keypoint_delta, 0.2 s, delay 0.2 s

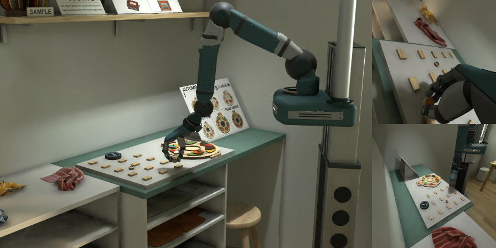R -44 609 1919, 0 100 0, -99 0 16, 15, tips 16 31 124, 24 61 125, 6 62 125. Base. Camera 676, 0 24 97, 100 0 0

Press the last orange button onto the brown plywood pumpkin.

R551492579484501497515501501t501505499i499498499m500497499 B500500500
